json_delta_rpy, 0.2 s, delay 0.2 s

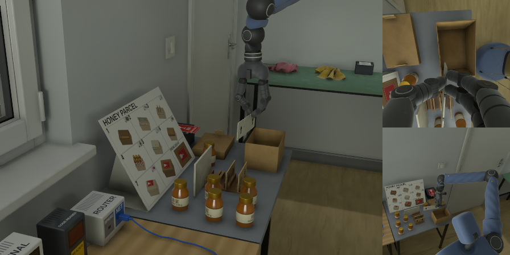R 744 -137 208, -7 1 -100, -100 5 7, 0, tips 0 -11 176, 15 9 178, -15 9 178. Base. Camera 349 1289 661, 38 -86 -33, -91 -41 2

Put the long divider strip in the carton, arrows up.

{"arm": {"position": {"x": -16.4, "y": -38.4, "z": -3.3}, "rotation": {"roll": 0.3, "pitch": -0.4, "yaw": -2.4}}}
